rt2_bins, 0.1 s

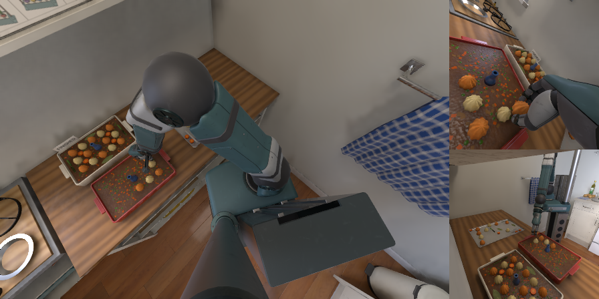R 300 461 115, -1 2 -100, 51 86 1, 28, tips 15 25 124, 22 69 125, 4 68 125. Base. Camera -6 159 790, 35 -9 -93, -25 -97 0

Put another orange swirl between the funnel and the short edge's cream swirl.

0 121 139 121 127 128 134 219 128 128 128 128 128 128 128 128 128 128 128 128
